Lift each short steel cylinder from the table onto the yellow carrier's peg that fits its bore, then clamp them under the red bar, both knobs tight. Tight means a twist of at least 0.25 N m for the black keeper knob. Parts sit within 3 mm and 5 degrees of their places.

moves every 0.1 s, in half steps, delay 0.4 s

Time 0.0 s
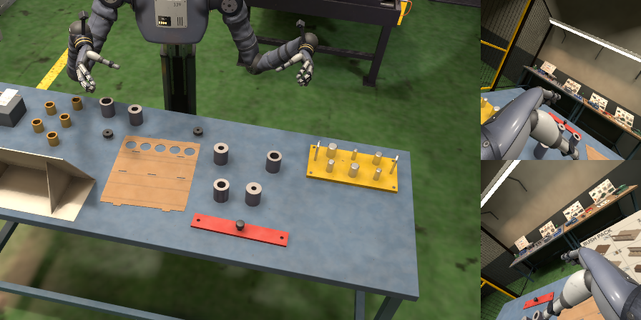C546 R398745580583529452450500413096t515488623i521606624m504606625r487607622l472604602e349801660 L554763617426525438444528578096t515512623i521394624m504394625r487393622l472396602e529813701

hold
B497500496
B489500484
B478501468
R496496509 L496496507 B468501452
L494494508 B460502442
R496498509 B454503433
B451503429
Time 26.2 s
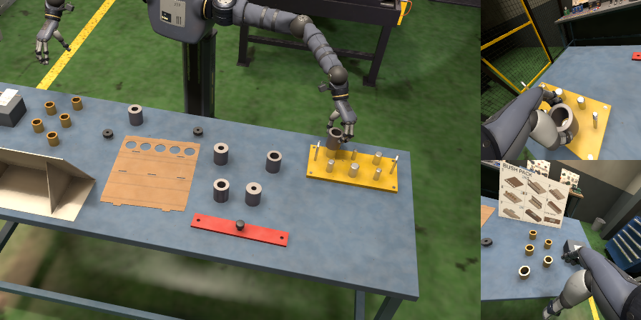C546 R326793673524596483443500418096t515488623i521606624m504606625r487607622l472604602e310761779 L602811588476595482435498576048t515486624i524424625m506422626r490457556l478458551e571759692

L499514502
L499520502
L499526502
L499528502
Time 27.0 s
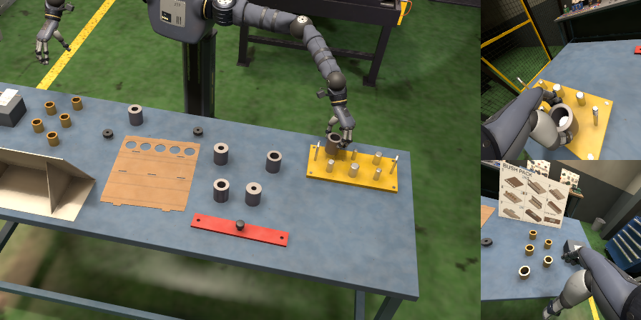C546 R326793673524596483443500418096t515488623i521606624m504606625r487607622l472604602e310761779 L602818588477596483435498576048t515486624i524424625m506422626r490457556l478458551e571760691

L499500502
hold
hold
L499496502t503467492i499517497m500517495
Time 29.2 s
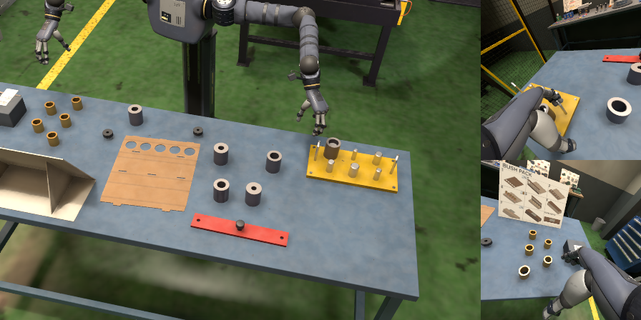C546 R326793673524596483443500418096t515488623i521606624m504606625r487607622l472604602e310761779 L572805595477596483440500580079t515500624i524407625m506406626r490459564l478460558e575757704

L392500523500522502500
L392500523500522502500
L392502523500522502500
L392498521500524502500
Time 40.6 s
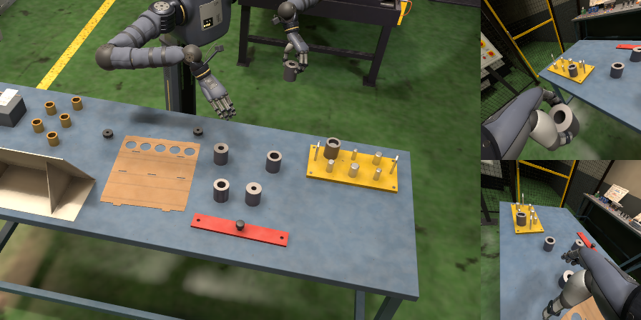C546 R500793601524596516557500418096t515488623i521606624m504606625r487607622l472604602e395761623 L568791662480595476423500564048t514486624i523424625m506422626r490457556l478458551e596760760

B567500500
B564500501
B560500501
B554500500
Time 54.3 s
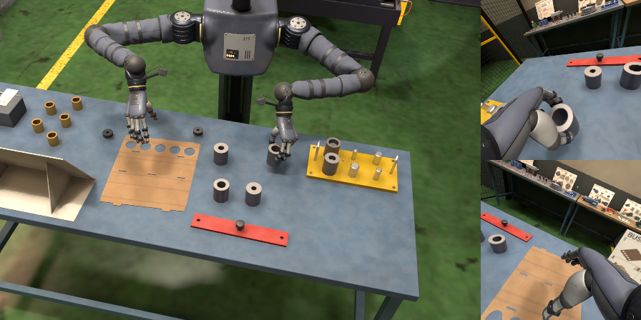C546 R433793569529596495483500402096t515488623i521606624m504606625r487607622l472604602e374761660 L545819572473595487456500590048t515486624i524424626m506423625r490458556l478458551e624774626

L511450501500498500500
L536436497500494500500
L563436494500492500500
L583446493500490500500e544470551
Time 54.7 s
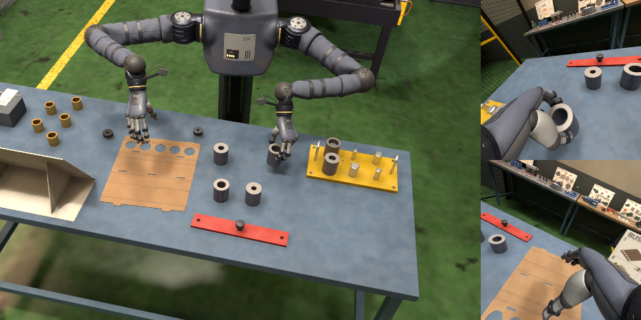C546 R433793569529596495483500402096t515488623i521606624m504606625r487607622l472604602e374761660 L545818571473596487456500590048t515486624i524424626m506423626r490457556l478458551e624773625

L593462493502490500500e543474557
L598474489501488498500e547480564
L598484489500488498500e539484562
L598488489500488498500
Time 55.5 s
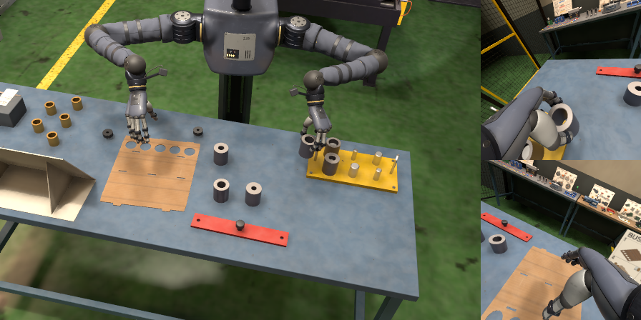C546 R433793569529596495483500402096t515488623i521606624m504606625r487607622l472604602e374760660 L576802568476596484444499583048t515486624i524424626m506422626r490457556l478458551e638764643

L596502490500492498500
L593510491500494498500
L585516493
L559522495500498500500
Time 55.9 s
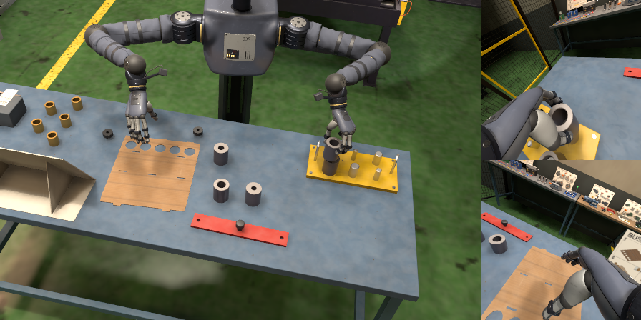C546 R433793569529596495483500402096t515488623i521606624m504606625r487607622l472604602e374761660 L600803565478596483436499577048t515486624i524424626m506422626r490457556l478458551e644763657

L531524498
L510514499
hold
hold
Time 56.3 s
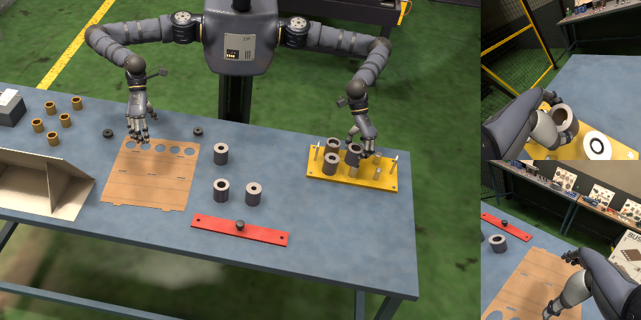C546 R433793569529596495483500402096t515488623i521606624m504606625r487607622l472604602e374761660 L617807563479596483434499575048t515486624i524424626m505422626r490457556l478458551e646763663

hold
hold
L499494502
L497494503
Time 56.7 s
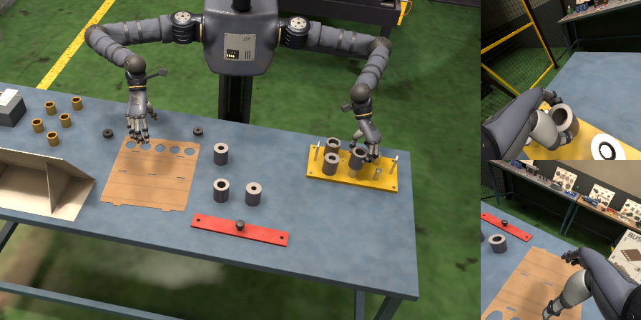C546 R433793569529596495483500402096t515488623i521606624m504606625r487607622l472604602e374761660 L620810563479596483434499575048t515486624i524424626m505422626r490457556l478458551e646763665

hold
L497492503
hold
L499492502
hold
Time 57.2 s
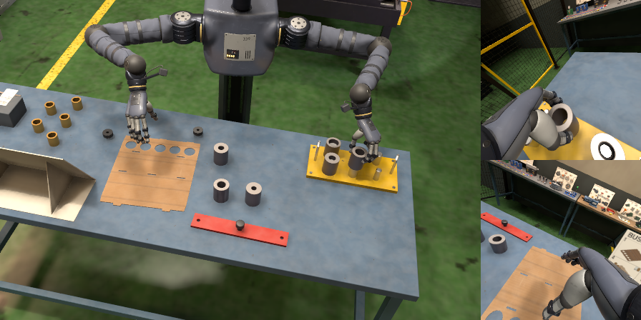C546 R433793569529596495483500402096t515488623i521606624m504606625r487607622l472604602e374761660 L619810563479596482434499575048t515486624i524424626m505422626r490457556l478458551e646763665

L500494502
L501498504502500500500
L501502504
L499508502
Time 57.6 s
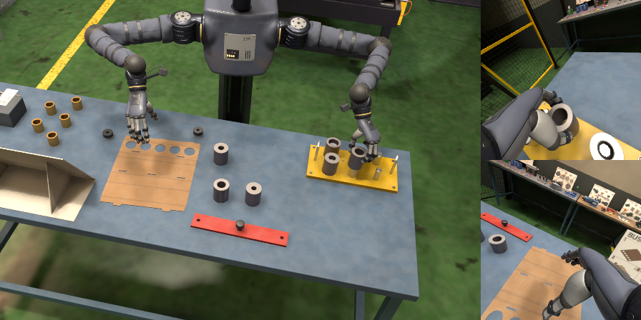C546 R433793569529596495483500402096t515488623i521606624m504606625r487607622l472604602e374761660 L619810563479596482434499575048t515486624i524424626m505422626r490457556l478458551e646763665

L499514502
L499520502
L499524502
L499526502
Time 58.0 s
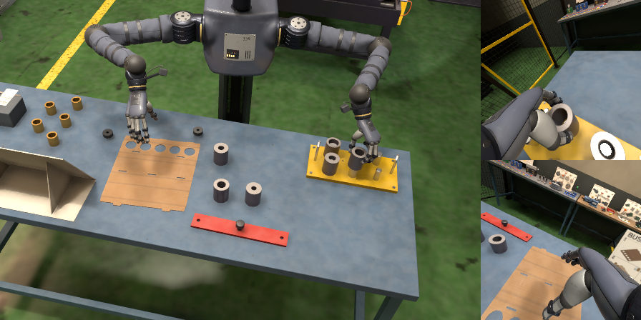C546 R433793569529596495483500402096t515488623i521606624m504606625r487607622l472604602e374761660 L619811563479596483434498575048t515486624i524424626m505422626r490457556l478458551e646764665

L499528504
L499524502
L499516502
L499510502
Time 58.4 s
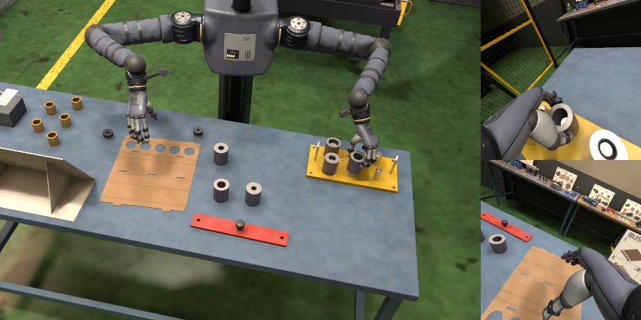C546 R433793569529596495483500402096t515488623i521606624m504606625r487607622l472604602e374761660 L619817563479596483434499575048t515486624i524424626m505422626r490457556l478458551e646765664

L499504502
hold
hold
L499498502t504467492i498517496m500518495
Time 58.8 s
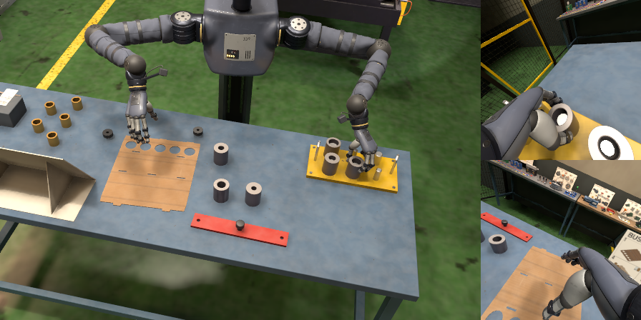C546 R433793569529596495483500402096t515488623i521606624m504606625r487607622l472604602e374761660 L619823563479596483434499575048t515486624i524424626m505422626r490457556l478458551e646766664

Lt501488499i499506499m500506499
L499498502t500501500i500499500m500499500
Lt500502500i500498500m500498500
Lt500503500i500497500m500497500
L499496502t500503500i500496500m500496500
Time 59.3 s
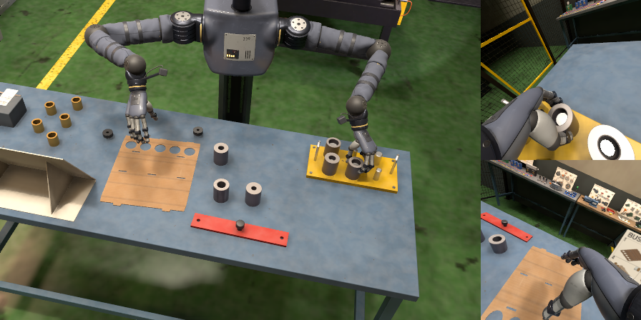C546 R433793569529596495483500402096t515488623i521606624m504606625r487607622l472604602e374761660 L619824563479596483434499575048t515486624i524424626m505422626r490457556l478458551e646766664

L491478498t500510499i500488499m500488499r500500503l500501502e500488494
L478458493t500512499i500485499m501484499r500501504l501502506e497488486
L446452483500502500500t501509500i500490500m501490500r500502507
L417462474500504500500m501497500r500501504l500501502
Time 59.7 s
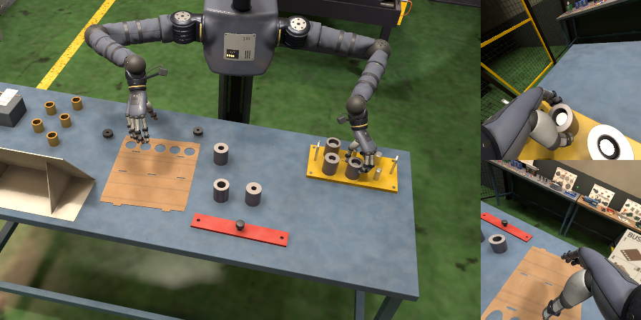C546 R433793569529596495483500402096t515488623i521606624m504606625r487607622l472604602e374761660 L619824563479596483434499575054t514489625i524421626m505419626r490457556l478458551e646766664

L402472465500506500500t501500500m500502500r500499503l500500502
L398482464500508502500t500499500r500500502l500500502
L398490464499510502500l501501502e467506428
L398494466497512503500r500500502l500500502e464504431
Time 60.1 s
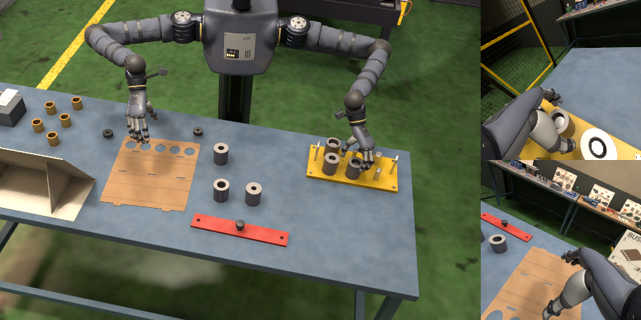C546 R433792570529596495483500402096t515488623i521606624m504606625r487607622l472604602e374760660 L613817562479596483434499575079t514500624i524407625m506405625r490459561l479460556e645765660

L398496466497512503500r500500502
L397498466499512502500r500501501l500500501
L396502464499512502500r500501501
L396502464497512503500e444510436
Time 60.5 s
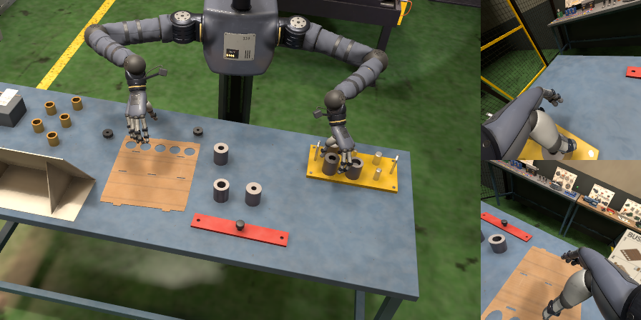C546 R433793569529596495483500402096t515488623i521606624m504606625r487607622l472604602e374761660 L592813554477596484439498579079t515500624i524407626m506407625r490459564l479461558e639767645

L398500466497512503500e441504439
L398500466497510503500e435504440
L397502466497510503500e430508444
L397504466499510502500e425510447
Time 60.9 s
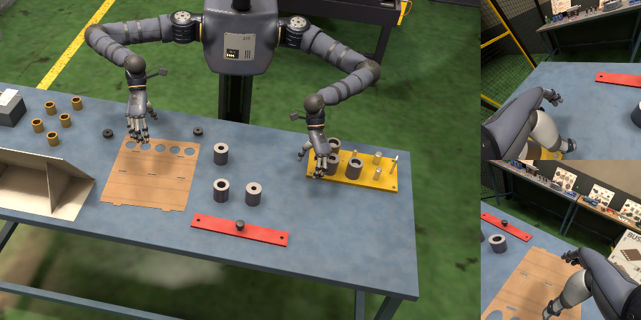C546 R433793569529596495483500402096t515488623i521606624m504606625r487607622l472604602e374761660 L569812546474595485446499584078t515500624i524407626m506407625r490460566l479461560e629769630

L400508465498508500500e421506450
L407512468e421506456
L428518475498502500500
L453524485
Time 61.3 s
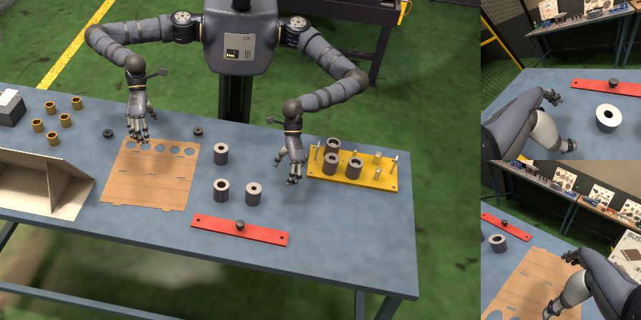C546 R433793569529596495483500402096t515488623i521606624m504606625r487607622l472604602e374761660 L547812539471595485453499588078t515500624i524407626m506407625r490460566l479461560e615770617

L480518495
L496506499
hold
hold
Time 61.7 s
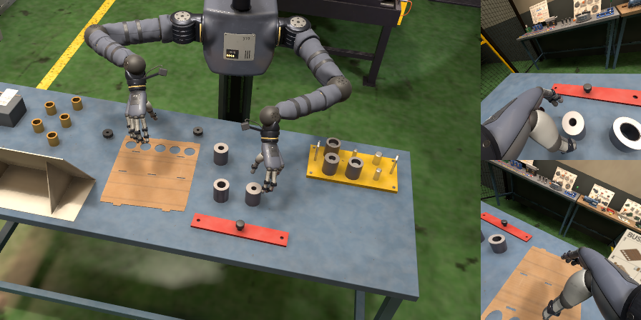C546 R432793569529596495483500402096t515488623i521606624m504606625r487607622l472604602e374761660 L526816532470594486457500590078t515500624i524407626m506407625r490460566l479461560e597773607

hold
hold
L502500500
L504500499
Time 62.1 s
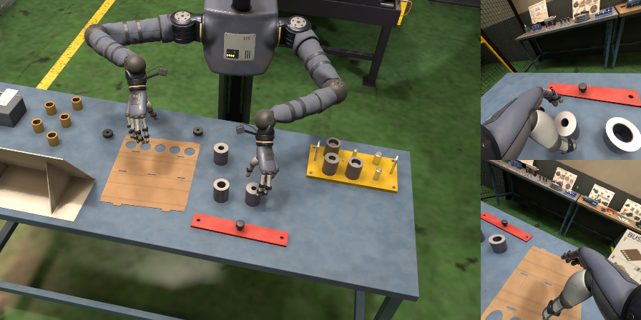C546 R433793569529596495483500402096t515488623i521606624m504606625r487607622l472604602e374761660 L524818531470594486457500590078t515500624i524407626m506407625r490460566l479461560e596774606

hold
hold
hold
L500514500t500491500i500508500m500508500
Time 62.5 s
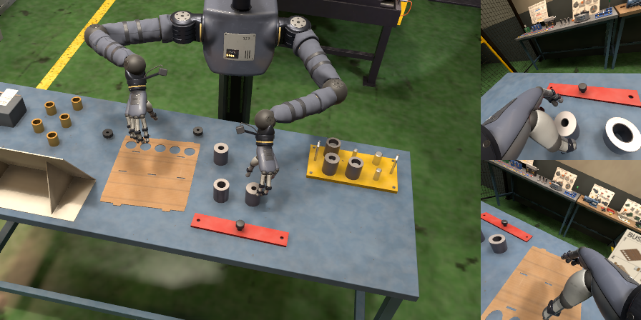C546 R433793569529596495483500402096t515488623i521606624m504606625r487607622l472604602e374761660 L525818531470594486457500590078t515500624i524407626m506407625r490460566l479461560e596774607

L500530500t500487500i500511500m500512500
L500538500t500488500i500511500m500512500
L500536500t500489500i500511500m500512500
L500534500t500494500i500512500m500512500
L500528498t500502500i500512500m500505500
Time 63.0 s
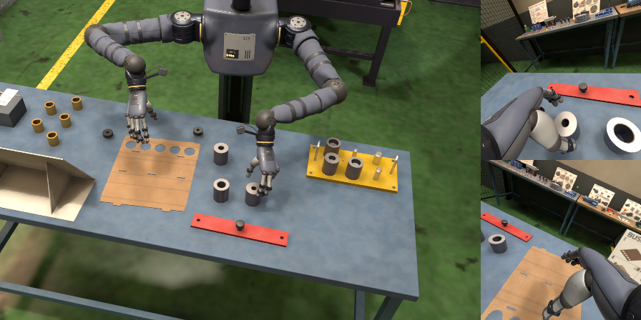C546 R433793569529596495483500402096t515488623i521606624m504606625r487607622l472604602e374761660 L525820531470594486457500590070t515496624i524411626m506411625r490460566l479461560e596775607

L500520500t500493499i499502499m500503499
Lt501474496i498507498m500509497r500500497l500499498e500498500
Lt503458489i498514496m500516494l501500497
Lt504456487i498519496m500519494r500500497
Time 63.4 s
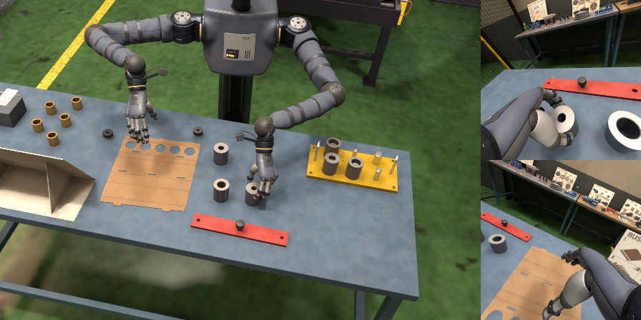C546 R433793569529596495483500402096t515488623i521606624m504606625r487607622l472604602e374761660 L525826531470594486457500590051t515488625i524422626m506421626r490460566l479461560e595778607

Lt504456486i498522495m499523493r500500497l501499497
Lr500500497l501500498
Lr500500497l500500498
Lr500500497l500500498
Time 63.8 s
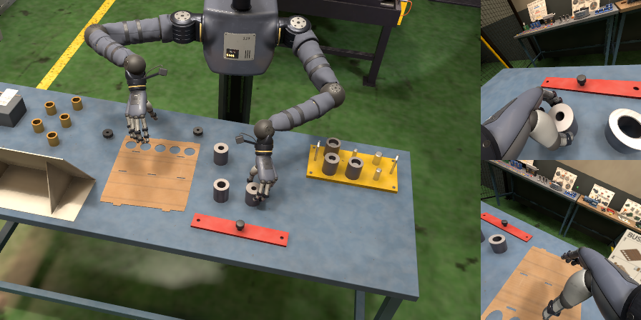C546 R433793569529596495483500402096t515488623i521606624m504606625r487607622l472604602e374761660 L524828531470594486457500590049t515486624i524423625m506422625r490460564l479461558e595778607

hold
Lr500499497l500499498
L502500500
L502494500
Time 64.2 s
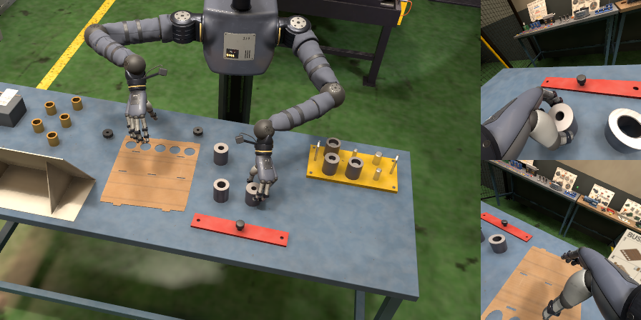C546 R433793569529596495483500402096t515488623i521606624m504606625r487607622l472604602e374761660 L524828531470594486457500590048t516486624i524424625m505422625r490460560l479461555e595778607

L502476500t503457486r499499499l500499498
L502458500
L500444500
L499444502m501523492r500499499
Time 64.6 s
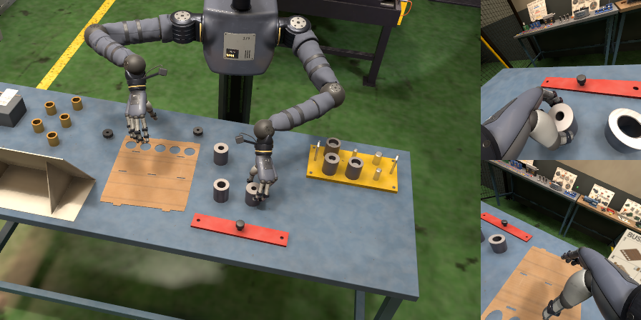C546 R432793569529596495483500402096t515488623i521606624m504606625r487607622l472604602e374761660 L524828531470594486457500590048t516486624i524424625m505422625r491459557l479460553e595778607

L499454504
hold
hold
hold
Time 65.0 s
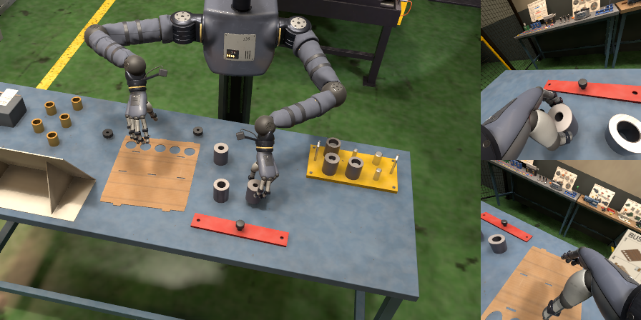C546 R433793569529596495483500402096t515488623i521606624m504606625r487607622l472604602e374761660 L525822531470594486457500590048t514486624i524424625m505422626r490458557l478459551e596776607

hold
Lt507456486r500499500
L499488504
L499488504
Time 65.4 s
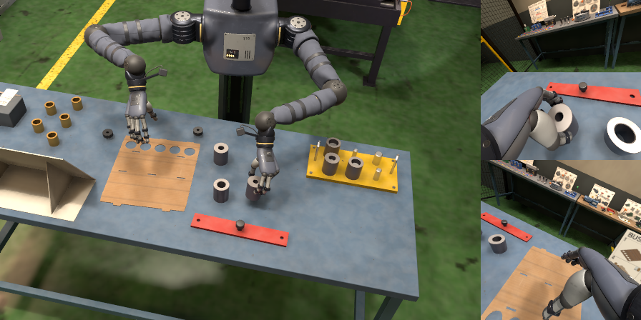C546 R433793569529596495483500402096t515488623i521606624m504606625r487607622l472604602e374761660 L525819531470594486457500590048t513486624i525424625m506422626r490458556l478459551e596774607

L499488504
hold
hold
L503464505500498500500
L510440508e510472499
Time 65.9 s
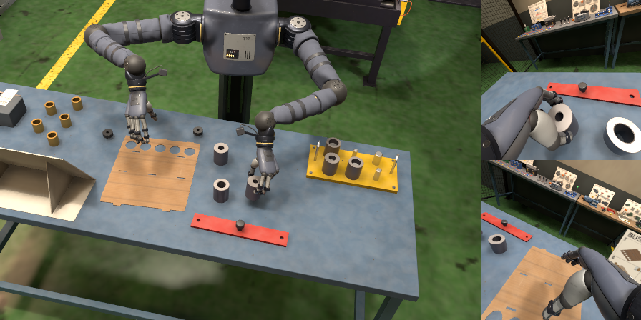C546 R433793569529596495483500402096t515488623i521606624m504606625r487607622l472604602e374761660 L524819531470594486457500590048t514486624i525424625m506422626r490457556l478459551e596774607

L532422519498496500500e531460507
L554426534500492500500t507456486e550464518
L577440544502490500500e566476531
L589462550502490500500e574486541
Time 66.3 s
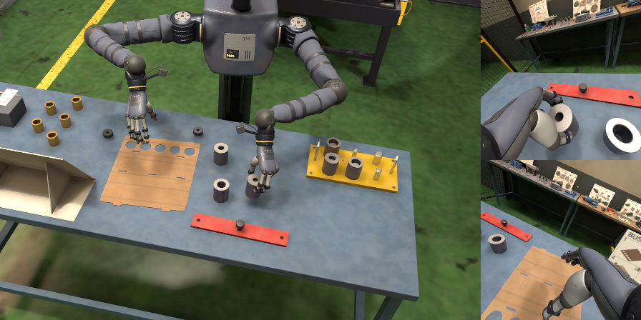C546 R433793569529596495483500402096t515488623i521606624m504606625r487607622l472604602e374761660 L525815531470594486456500590048t514486624i525424625m506422626r490457556l478459551e596774607

L594482553502488500500e576492549
L594488553502488500500e576492555
L592492555501488498500e573492560
L592494555501486498500e567492561
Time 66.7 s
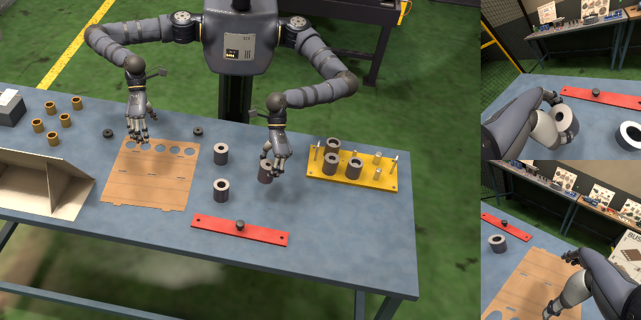C546 R433793569529596495483500402096t515488623i521606624m504606625r487607622l472604602e374760660 L537803538471594484451500587048t516486625i525424625m507422626r490457556l478459551e605767610

L592492555502486500500e565496568
L594492554504486499500e562494573
L594492553502486500500e557490576
L594492553502488500500e549490578
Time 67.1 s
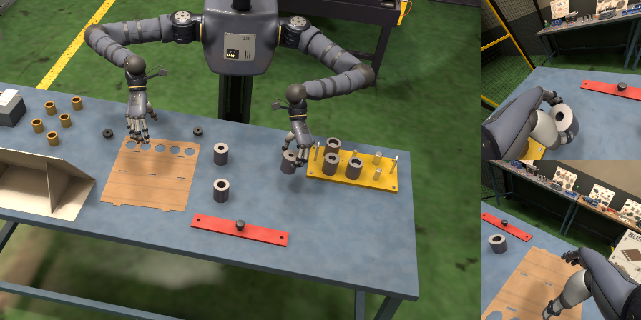C546 R433793569529596495483500402096t515488623i521606624m504606625r487607622l472604602e374761660 L560802550473595481442500582048t516486625i525424625m507422626r490457556l478459551e625766625

L592492553501488498500e546492583
L592490553501488498500e540488585
L592494553502488500500e535490590
L592490553500490500500e530486595
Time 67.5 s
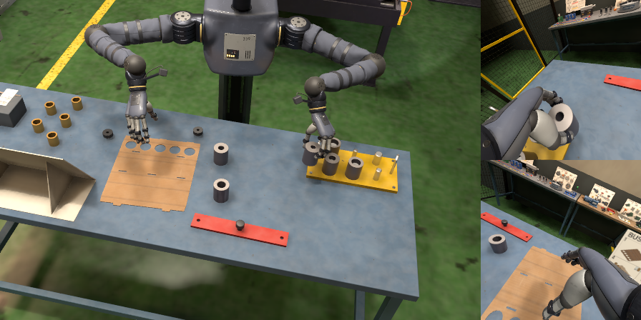C546 R433793569529596495483500402096t515488623i521606624m504606625r487607622l472604602e374761660 L578802560475595480435499576048t516486625i525424625m507422626r490457556l478459551e635765637

L592494553502492500500
L592496553501494498500
L587506550
L578516546
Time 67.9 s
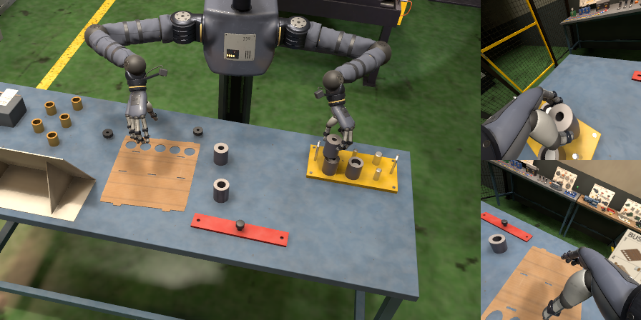C546 R433793569529596495483500402096t515488623i521606624m504606625r487607622l472604602e374761660 L601802572478595479428498570048t516486625i525424625m507422626r490457556l478459551e646762662

L553524532
L527526518
L508516506
L500500502
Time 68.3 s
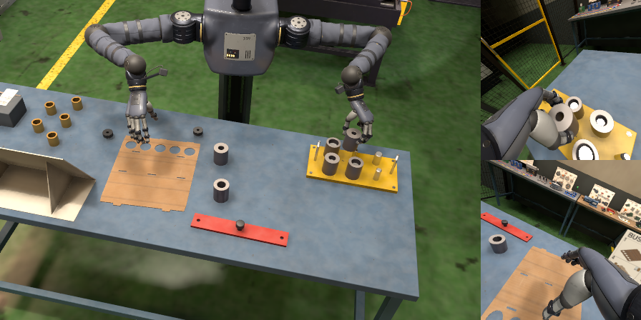C546 R433793569529596495483500402096t515488623i521606624m504606625r487607622l472604602e374761660 L618804581479595479426499568048t516486625i525424625m507422626r490457556l478459551e648760678

hold
hold
L499494502501498498500
L498496500505500497500
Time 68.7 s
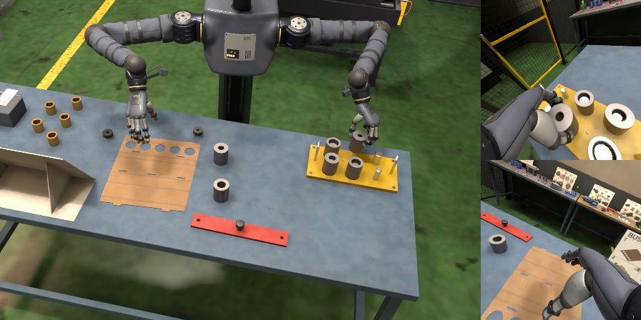C546 R433793569529596495483500402096t515488623i521606624m504606625r487607622l472604602e374761660 L623810584479595479426499568048t516486625i525424625m507422626r490457556l478459551e648758686

L498504500t504456486i497521495
L499510502
L499516504
L497518505
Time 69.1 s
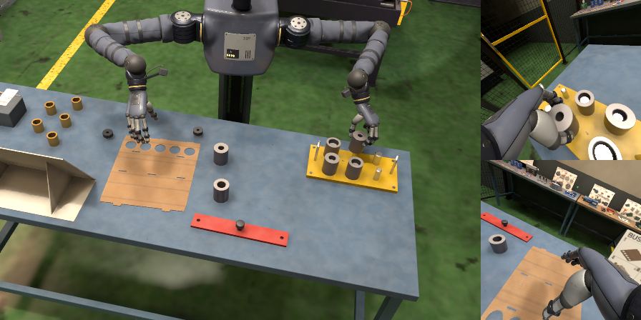C546 R433793569529596495483500402096t515488623i521606624m504606625r487607622l472604602e374761660 L624811584480596480426499567048t517486625i525424625m507422626r490457556l478459551e648758685

L497522503
L497526503
L497524505
L497518505
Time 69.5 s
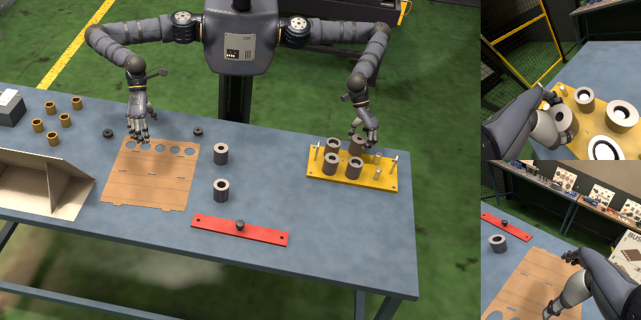C546 R433793569529596495483500402096t515488623i521606624m504606625r487607622l472604602e374761660 L624815584480596481426498568048t516486625i524424625m507422626r490457556l478459551e648759684

L497512503
L497506503
hold
L497494505
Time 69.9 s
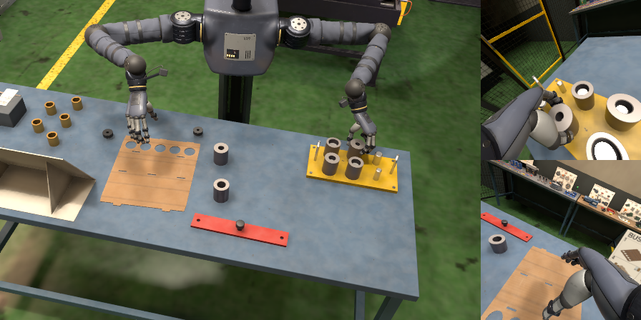C546 R433793569529596495483500402096t515488623i521606624m504606625r487607622l472604602e374761660 L624822584481596481426498568048t516486625i524424625m507422626r490457556l478459551e648759683

hold
hold
L499498502500498500500t502477496i498511498m500512497
Lt499500500i500501500m500501500
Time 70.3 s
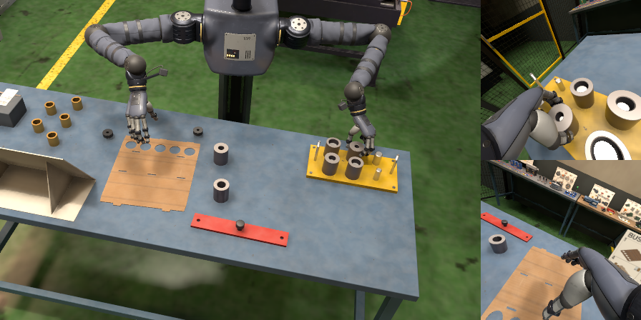C546 R433793569529596495483500402096t515488623i521606624m504606625r487607622l472604602e374761660 L623824584481596481426498568048t516486625i524424625m507422626r490457556l478459551e648760682

Lt500501500i500498500m500498500
Lt500502500i500497500m500498500
Lt501503500i500497500m500497500
L499496502t500508499i500493499m500493499r500501502l500501501
L494476501t500513499i499486500m500484499r500500504l500502505
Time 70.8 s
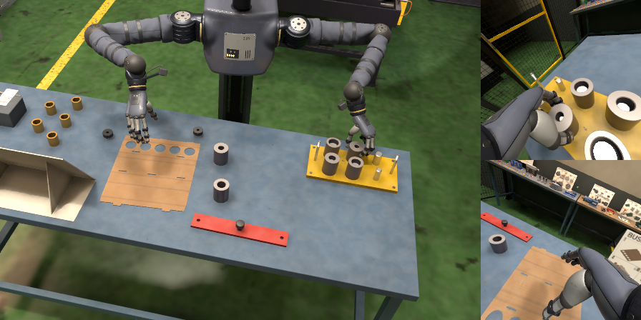C546 R433793569529596495483500402096t515488623i521606624m504606625r487607622l472604602e374761660 L623824584481596480426499567051t515487625i525423626m506421626r490457556l478459551e648760682

L486452502m500487499r500501504
L459440500502502500500t500506500m500494500r500502506
L429440497502504500500t500501501m500501500r500502505
L408454495500508500500r500501504l501500502
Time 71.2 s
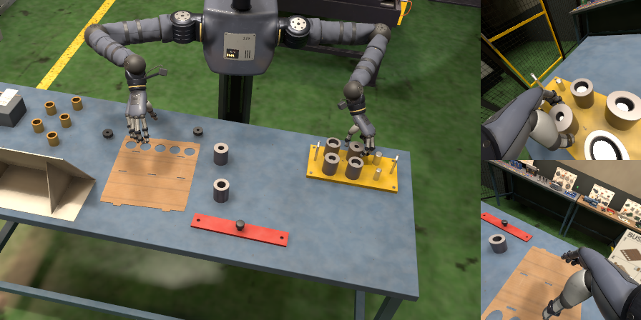C546 R433793569529596495483500402096t515488623i521606624m504606625r487607622l472604602e374761660 L623823584481596481426499567062t516493624i525417625m507415626r490458557l478459551e648760682

L398470495500514500500
L394482496499518502500t500499500r500500502
Re500500498 L394488496499520502500l500500502e489508431
L394494496500524502500e483506424
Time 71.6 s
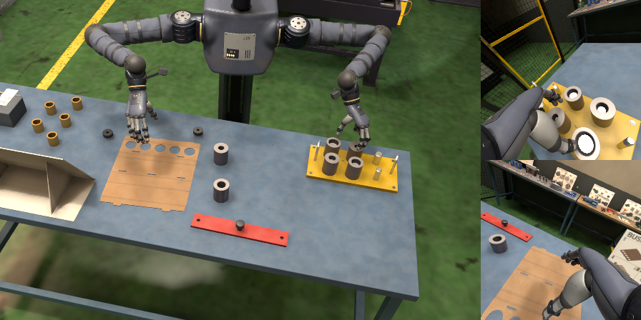C546 R433793570529596495483500402096t515488623i521606624m504606625r487607622l472604602e374761660 L612811584481596481427499568080t515501624i524407626m507406625r490460564l478461556e648760679

L391498495500524502500l500500502e477510419
L391500495498526500500e474516420
L391498495498526500500e469514419
L394500496499526502500e461510419
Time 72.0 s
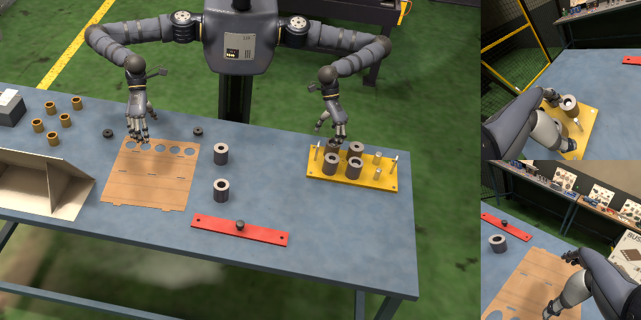C546 R433792569529596495483500402096t515488623i521606624m504606625r487607622l472604602e374761660 L589807583477596483437499578079t515500625i524407626m507407625r490460566l479461558e647763666

L394500496499526502500e457510420
L394500496499526502500e447512421
L391500495500526502500e441510420
L392500497500526502500e438508425
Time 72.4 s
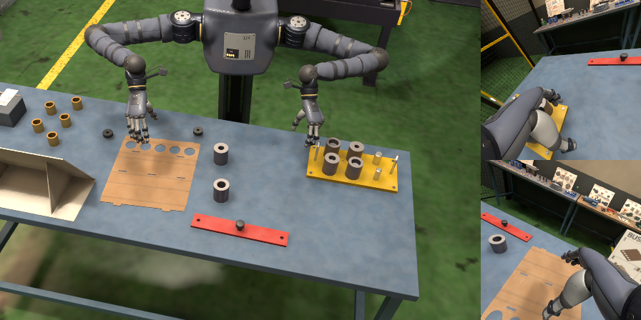C546 R433793569529596495483500402096t515488623i521606624m504606625r487607622l472604602e374761660 L565807582474596487453499588079t515500625i524407626m507407625r490460566l479461559e640765648

L394500496499526502500e431508431
L394500496498524500500e427508434
L392502497498522500500e422508437
L391506495499520502500e420508444
